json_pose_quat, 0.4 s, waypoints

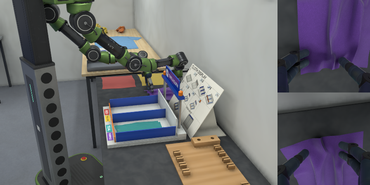R 723 -317 41, 4 -4 -100, -50 -87 1, 63, tips 0 -41 146, 12 39 146, -12 39 147. L 578 -191 27, 6 -26 -96, -46 -86 21, 62, tips 0 40 145, 12 -39 146, -12 -38 146. Base. Camera -575 -1546 795, 56 72 -41, 79 -62 -2
{"right": {"position": [0.723, -0.317, 0.041], "rotation": [0.013, 0.966, -0.257, 0.023], "gripper": 0.063, "thumb": [0.000, -0.041, 0.146], "index": [0.012, 0.039, 0.146], "middle": [-0.012, 0.039, 0.147]}, "left": {"position": [0.578, -0.191, 0.027], "rotation": [0.122, 0.963, -0.233, 0.061], "gripper": 0.062, "thumb": [0.000, 0.040, 0.145], "index": [0.012, -0.039, 0.146], "middle": [-0.012, -0.038, 0.146]}, "base": [0.000, 0.000, 0.000]}

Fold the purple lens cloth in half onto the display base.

{"right": {"rotation": [0.012, 0.966, -0.258, 0.024], "gripper": 0.062, "thumb": [0.000, -0.040, 0.146], "index": [0.012, 0.040, 0.146]}, "left": {"position": [0.602, -0.172, 0.026], "middle": [-0.012, -0.041, 0.147]}}
